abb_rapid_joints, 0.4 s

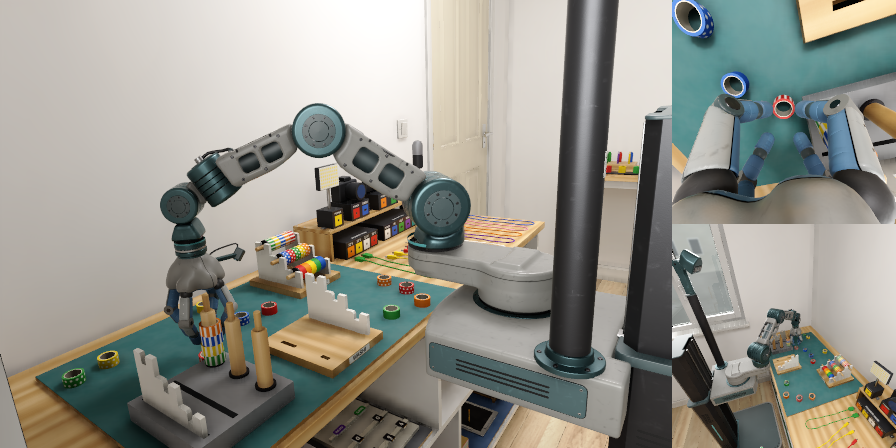R joints 2 -44 46 75 0 60 -78, 583 311 867, 0 0 -100, -49 87 0, 47, tips 0 -33 157, 33 0 158, 0 33 158, -33 0 157. Torso joints 577. Base. Camera -181 799 1294, 61 -75 -26, -78 -62 -7
MoveAbsJ [2.1,-43.7,46.3,74.5,0.1,59.5,-77.8], vmax, fine, tool0;
g_MoveTo 46.8;
Set_thumb [0.0,-33.1,157.2];
Set_index [33.2,0.0,157.6];
Set_middle [0.0,32.7,157.6];
Set_ring [-33.1,0.0,157.4];
Set_torso [577.3];
Set_base [0.0,0.0,0.0];

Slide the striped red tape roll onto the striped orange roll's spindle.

MoveAbsJ [2.1,-43.7,50.3,75.5,0.1,54.6,-77.9], vmax, fine, tool0;
g_MoveTo 47.3;
Set_thumb [0.0,-33.3,157.2];
Set_index [33.6,0.0,157.0];
Set_middle [0.0,33.7,156.9];
Set_ring [-33.5,0.0,156.8];
Set_base [-0.1,0.0,0.0];
